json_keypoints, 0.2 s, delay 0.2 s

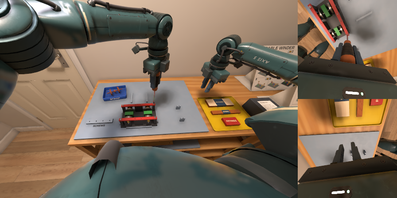R 390 -430 158, -1 0 -100, -100 8 0, 23. L 432 -162 223, 0 1 -100, 59 -81 0, 29. Base. Head -18 47. Camera 105 -25 499, 65 -21 -73, -31 -95 0
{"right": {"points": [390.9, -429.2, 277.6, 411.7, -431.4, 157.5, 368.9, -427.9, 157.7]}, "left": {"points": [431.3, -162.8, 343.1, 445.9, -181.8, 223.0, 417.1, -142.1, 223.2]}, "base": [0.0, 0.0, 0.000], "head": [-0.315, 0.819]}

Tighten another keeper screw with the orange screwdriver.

{"right": {"points": [391.2, -429.4, 277.2, 411.9, -431.7, 157.1, 369.1, -428.1, 157.4]}, "left": {"points": [431.7, -160.3, 340.1, 428.1, -170.1, 220.1, 433.9, -150.9, 220.1]}, "base": [-0.2, 0.0, 0.000], "head": [-0.314, 0.819]}
